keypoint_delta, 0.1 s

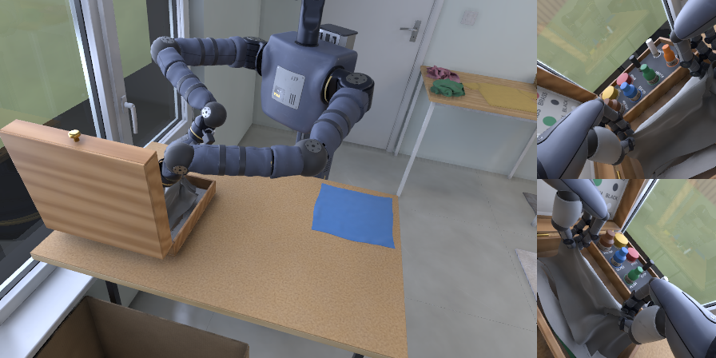R -212 661 911, 1 100 -4, -99 0 -17, 0, tips 15 42 123, 20 56 125, 4 57 125, -12 52 122, -28 54 109. L -255 658 747, -1 100 -3, 94 0 -33, 0, tips 16 -43 122, 20 -56 125, 4 -56 124, -12 -53 122, -28 -55 109. Base. Camera 1569, 5 58 81, 100 -9 0

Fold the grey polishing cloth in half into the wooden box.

R490508502500500500500500500t501508497i500494498m500496498r500500500l500500500 L491510502500500499500500499t501492497i500507498m500500500r500500500l500500500
